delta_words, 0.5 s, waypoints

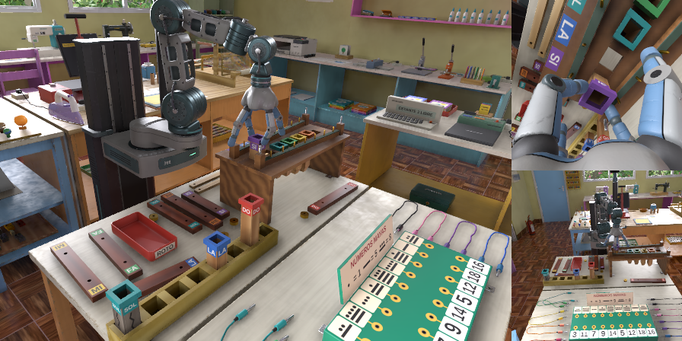R 25 388 1047, 0 100 0, 59 0 -81, 44, tips 0 -31 157, 97 0 156, 0 32 157, -98 0 156. Base. Camera 642, 2 44 90, 100 -5 0

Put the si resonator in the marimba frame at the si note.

R left 2 down 46 tipaway 1 tipright 1 close 15t500509497i501500500m500484494r500500500
